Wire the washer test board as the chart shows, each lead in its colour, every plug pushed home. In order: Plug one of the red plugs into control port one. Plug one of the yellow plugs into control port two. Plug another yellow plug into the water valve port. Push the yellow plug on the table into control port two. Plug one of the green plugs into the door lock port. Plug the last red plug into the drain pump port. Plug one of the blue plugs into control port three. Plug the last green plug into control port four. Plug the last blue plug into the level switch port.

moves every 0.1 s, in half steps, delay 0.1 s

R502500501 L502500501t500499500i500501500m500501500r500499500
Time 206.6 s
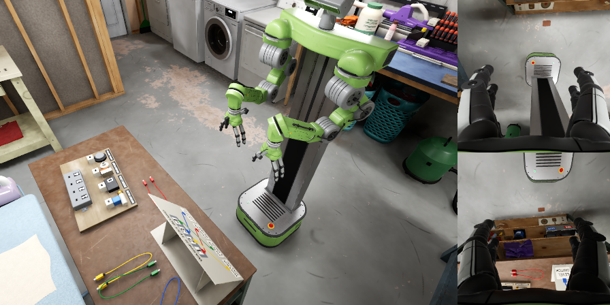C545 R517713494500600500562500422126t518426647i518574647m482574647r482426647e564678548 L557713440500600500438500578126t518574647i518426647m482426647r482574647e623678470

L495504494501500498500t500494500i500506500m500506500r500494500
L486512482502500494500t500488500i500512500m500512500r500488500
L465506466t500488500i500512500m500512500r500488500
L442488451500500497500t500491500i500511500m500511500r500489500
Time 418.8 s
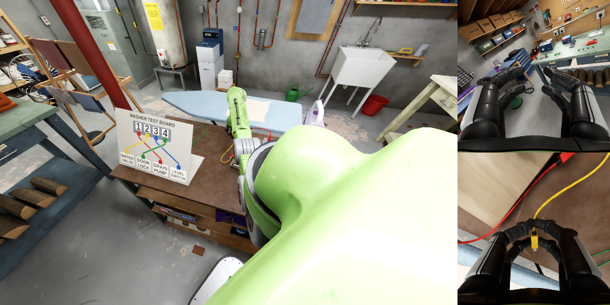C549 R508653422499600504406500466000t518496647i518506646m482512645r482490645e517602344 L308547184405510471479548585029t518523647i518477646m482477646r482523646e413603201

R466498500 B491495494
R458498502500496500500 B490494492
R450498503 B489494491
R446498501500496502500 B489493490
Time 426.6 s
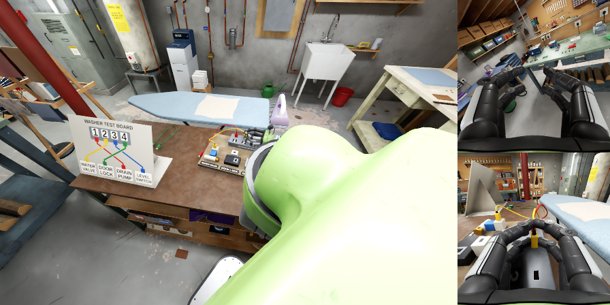C549 R523649415406505533533501594000t518497646i518506646m482511645r482490645e550614333 L307549185405510471479548585029t518523647i518477646m482477646r482523646e410606203

R502524498
R502524496
R502522498
R502514498
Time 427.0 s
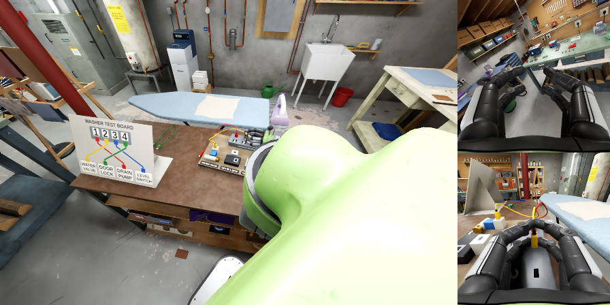C548 R527645413406505533533500594000t518497646i518506646m482511645r482490645e553610331 L309546184405510471479547586029t518523647i518477646m482477646r482523646e412602202

R500508496
R500502498
R500498498
hold
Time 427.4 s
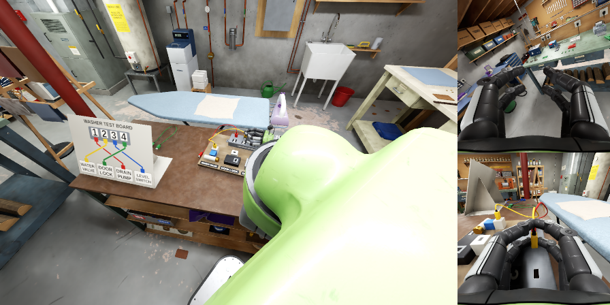C549 R523649415406506532533502595000t518497646i518506646m482511645r482490645e549614332 L307549185405510471479548585029t518523647i518477646m482477646r482523646e410606203

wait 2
Rt500527481i500462472m500463476r500536476
Rt500511491i500480487m500479489r500520489
Rt500491499i500504498m500499499r500499499
Rt500485500i500513501m500507501r500491501
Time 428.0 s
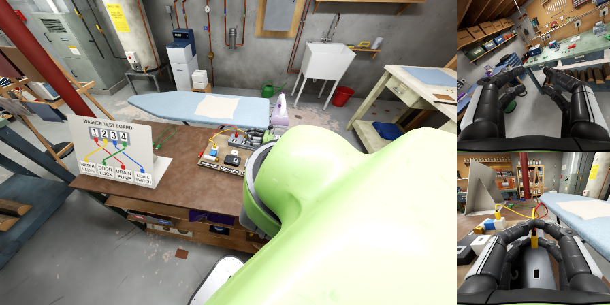C549 R523649414406506532533502595000t518495646i518506645m482512646r482490645e549614332 L307549185405510471479548585029t518523647i518477646m482477646r482523646e410606203

Rt501484501m500508501r500490501
Rt500490501i500512502m500508501r500490501
Rt500497501i500505501m500504501r500496501
Rt500501500m500501500
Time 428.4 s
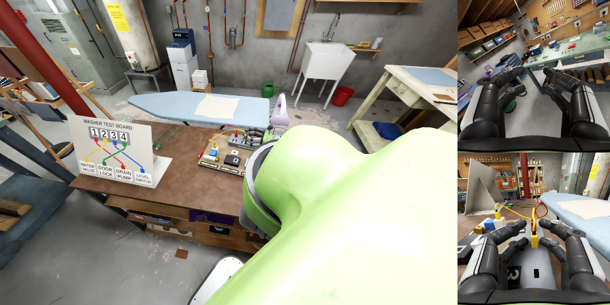C549 R523649414406506532533502595023t518480646i518518646m482520647r482480646e549614332 L307549185405510471479548585029t518523647i518477646m482477646r482523646e410606203

R512494494t500495500i500507500m500505500r500495500
R532490486t500489500i500512500m500511500r500490500e514506494
R556480478t500484500i500516500m500515500r500485500
R574470472500498498500m500512500
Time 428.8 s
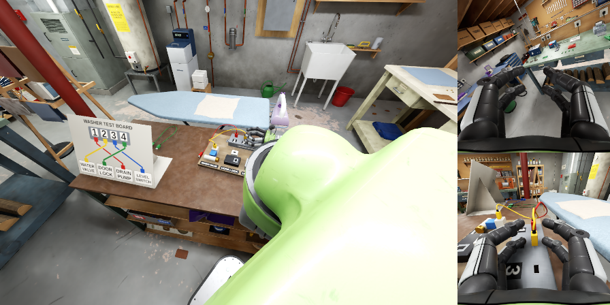C549 R531648414406506533533502594037t518473647i518526647m482526647r482474647e555614331 L310549186405510471479548585029t518523647i518477646m482477646r482523646e413606204

R558444478502496490500
R512414492506494478500
R466394504510492464500
R436392512512492458500
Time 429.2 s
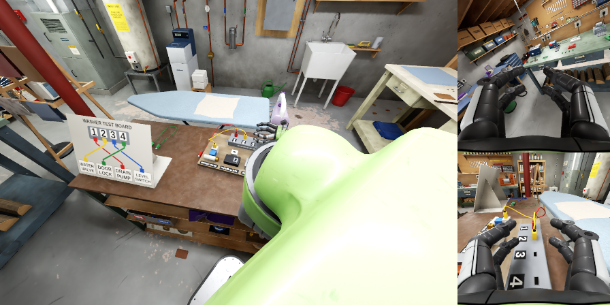C549 R538633411406517531530496595056t518464647i518536647m482535647r482465647e554606328 L310548186405510471479548585029t518523647i518477646m482477646r482523646e412605204

R426394514518496454500t500506500i500494500m500494500r500506500
R424396514524500450500t500511500i500489500m500488500r500512500
R424398512532502450500t500512500i500488500m500488500r500512500
R426402510538506454500t500508498i500488497m500488497r500512497
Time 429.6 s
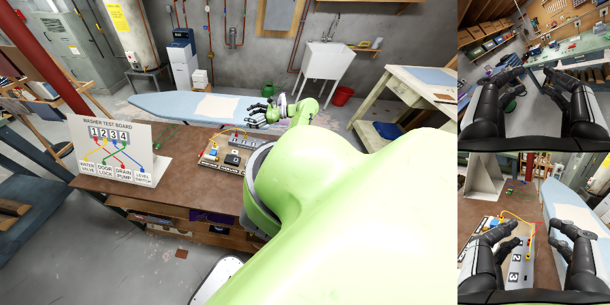C549 R523611415418545534523471593042t518471647i518529647m482529647r482471647e543600324 L310548186405510471479548585029t518523647i518477646m482477646r482523646e413605204

R428406510544512458500t500501500i500499500m500498500r500502500
R430412510548514464500t500504499i500494499m500494499r500506499
R430412510554516470500t500514496i500482494m500482494r500518494
R430412510556518476500t500501500i500499500m500499500r500502500
